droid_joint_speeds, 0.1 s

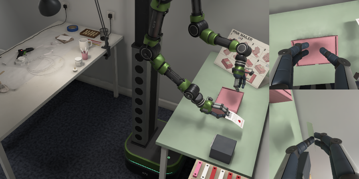R joints 2 -19 79 9 -15 -11, 493 -222 926, 100 3 -9, 8 1 100, 0, tips 0 -6 145, 12 7 147, -12 7 147. L joints -21 7 87 36 -78 91, 513 -3 977, 23 0 -97, -22 -97 -5, 29, tips 0 24 146, 12 -22 147, -12 -22 147. Torso joints 842. Base. Camera 598 -1575 2052, -37 71 -60, 89 46 0

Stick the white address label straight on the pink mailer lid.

[-0.74, -0.09, 0.14, -1.37, -0.19, 1.78, 1.00, 0.000, 0.000, 0.000, 0.000, 0.000, 0.000, 0.000, 0.000, 0.000, 0.00, 0.00, -0.01, 0.00, 0.00, 0.00, 0.77, 0.000, 0.000, 0.000, 0.000, 0.000, 0.000, 0.000, 0.000, 0.000, 0.000, 0.000, 0.000, 0.00]
